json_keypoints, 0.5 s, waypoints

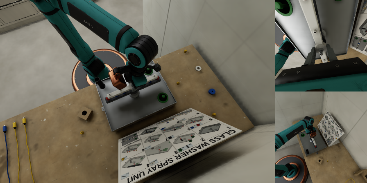R 472 240 148, 3 -25 -97, 99 12 0, 35. Camera 725 220 712, -36 6 -93, 29 95 -6
{"arm": {"points": [468.3, 269.3, 264.1, 444.5, 236.3, 147.9, 499.6, 242.8, 148.0]}}

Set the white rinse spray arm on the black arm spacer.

{"arm": {"points": [468.2, 269.7, 263.0, 438.5, 236.1, 146.7, 505.5, 244.0, 146.9]}}
